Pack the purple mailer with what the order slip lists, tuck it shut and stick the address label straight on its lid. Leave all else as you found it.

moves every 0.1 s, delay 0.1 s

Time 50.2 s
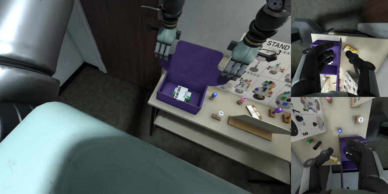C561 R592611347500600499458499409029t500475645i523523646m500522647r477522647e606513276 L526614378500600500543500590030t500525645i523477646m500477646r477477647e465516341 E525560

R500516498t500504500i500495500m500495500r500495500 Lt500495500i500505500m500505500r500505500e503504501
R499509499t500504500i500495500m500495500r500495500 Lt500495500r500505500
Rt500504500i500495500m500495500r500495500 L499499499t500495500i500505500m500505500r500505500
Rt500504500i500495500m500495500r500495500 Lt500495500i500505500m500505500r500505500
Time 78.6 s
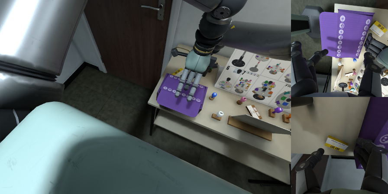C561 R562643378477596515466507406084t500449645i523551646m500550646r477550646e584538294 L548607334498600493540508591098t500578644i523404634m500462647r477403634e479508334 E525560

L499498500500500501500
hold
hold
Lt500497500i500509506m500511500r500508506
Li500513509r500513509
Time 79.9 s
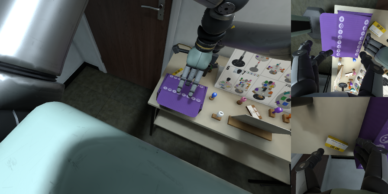C561 R562643378477596515466507406084t500448645i523550646m500550646r477550646e585538294 L548606335497600492540509591070t500563645i523425646m500475646r477423646e480508333 E525560

Lr500505501
Li500503500r500504501
L499500498i500503500r500505501
L497505493505500498500i500504500r500505501
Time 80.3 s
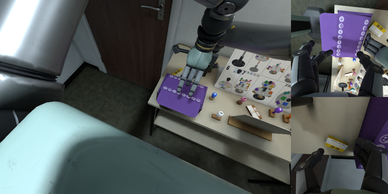C561 R562643378477596515466507406084t500448645i523550646m500550646r477550646e585538294 L548606335497600492540509591064t500557645i523429648m500475646r477428647e480508333 E525560

L493511485511500495500i500505501r500505501
L489517476517500492500i500506501r500505501e492497501
L487521470521501490500i500506500r500505500e502496497
L485525466524501489500i500505500
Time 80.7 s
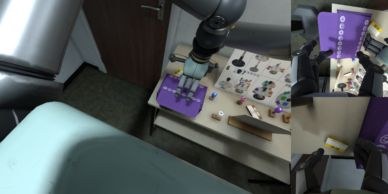C561 R562643378477596515466507406084t500448645i523550646m500550646r477550646e585538294 L546611330503600507540492591064t500556645i523434648m500475646r477434648e477507334 E525560

L486526466524501488500i500505500r500504500
L490525474521501490500i500505500r500505500
L494523483516501492500i500505500r500505500
L498520491511500494500i500505500r500505500
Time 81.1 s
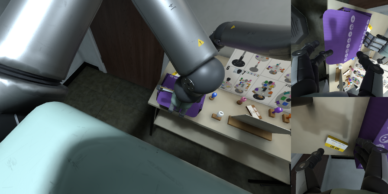C561 R562643378477596515466507406084t500448645i523550646m500550646r477550646e585538295 L540622318518590540537456582064t500556645i523441648m500475646r477439648e492508328 E525560

L499515497507500496500i500505500r500505500
L499509499504500498500i500505499r500505499
Li500505499r500505499
Li500504499r500505499
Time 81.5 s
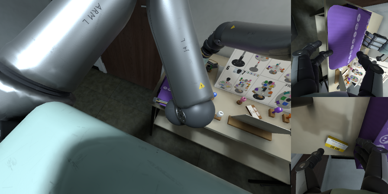C561 R562643378477596515466507406084t500448645i523550646m500550646r477550646e584538295 L540629316523583551534444576064t500557645i523447648m500475646r477445648e504514323 E525560

Li500504499r500505499
L500500500
L501502503499500500500
L502503506499500501500
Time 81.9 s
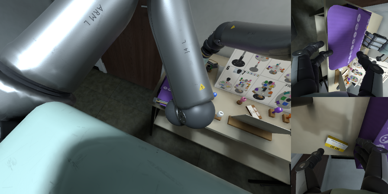C561 R562643378477596515466507406084t500448645i523550646m500550646r477550646e584538295 L540629317523583551534444576064t500556645i523452647m500475646r477452647e504515323 E525560

L502502508
L503500509501500499500m500500501
L504496508504500498500
L504493507506500497500e507496492
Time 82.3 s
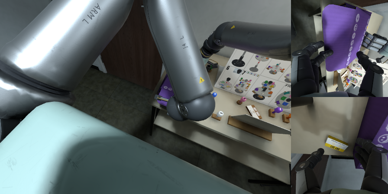C561 R562643378477596516466507406084t500448645i523549647m500550646r477550646e585538295 L542630320523583551534444576063t500556645i523452646m500476647r477451646e502515325 E525560

L504491506507501496500m500500501r500502501
L503491507508501495500i500504501r500505501
Ri500505499 L502491508507502494500i500507501r500508501
Ri500506499 L503490510506503493500i500510501m500499499r500511500
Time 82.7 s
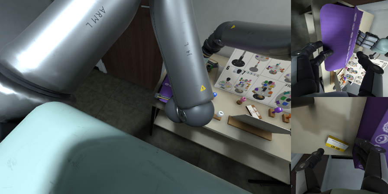C561 R563643379477596516466507406082t500448645i523545647m500549646r477550646e584538295 L543627323529576558532435569063t500556645i523449646m500476647r477450647e505514321 E525560

Ri500508499m500502500 L503490511505504492500i500512501r500511500
Ri500509499 L503491511505506491500
Ri500510499m500503500 L503493511502508490500
Ri500511499 L503495511500509490500i500497499m500494502r500494499
